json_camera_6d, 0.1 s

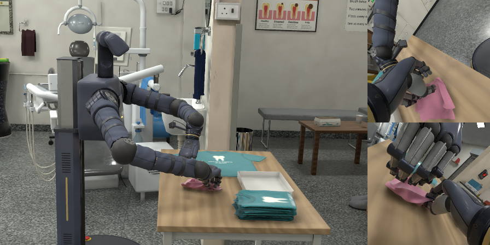R 106 266 2010, 13 77 62, 31 -62 71, 0, tips 15 43 122, 22 55 126, 5 53 125, -13 47 122, -27 49 110. L 5 207 2020, 1 94 34, 32 -33 89, 31, tips 15 -24 124, 21 -70 125, 4 -70 125, -12 -70 122, -28 -72 109. Base. Camera 705, 3 -98 -21
{"right": {"position": [0.106, 0.266, 2.010], "rotation": [-0.940, -0.100, 0.326, 0.315, -0.624, 0.715], "gripper": 0.000, "thumb": [0.015, 0.043, 0.122], "index": [0.022, 0.055, 0.126], "middle": [0.005, 0.053, 0.125], "ring": [-0.013, 0.047, 0.122], "little": [-0.027, 0.049, 0.110]}, "left": {"position": [0.005, 0.207, 2.020], "rotation": [-0.947, -0.101, 0.306, 0.322, -0.329, 0.888], "gripper": 0.031, "thumb": [0.015, -0.024, 0.124], "index": [0.021, -0.070, 0.125], "middle": [0.004, -0.070, 0.125], "ring": [-0.012, -0.070, 0.122], "little": [-0.028, -0.072, 0.109]}, "base": [0.000, 0.000, 0.000]}

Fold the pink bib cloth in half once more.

{"right": {"position": [0.106, 0.266, 2.010], "rotation": [-0.940, -0.100, 0.327, 0.315, -0.624, 0.715], "gripper": 0.000, "thumb": [0.020, 0.073, 0.106], "index": [0.019, 0.033, 0.116], "middle": [0.005, 0.043, 0.120], "ring": [-0.013, 0.048, 0.122], "little": [-0.027, 0.050, 0.109]}, "left": {"position": [0.018, 0.192, 2.036], "rotation": [-0.962, -0.084, 0.258, 0.272, -0.286, 0.919], "gripper": 0.031, "thumb": [0.015, -0.023, 0.124], "index": [0.021, -0.070, 0.125], "middle": [0.004, -0.070, 0.125], "ring": [-0.012, -0.070, 0.122], "little": [-0.028, -0.072, 0.109]}, "base": [0.000, 0.000, 0.000]}
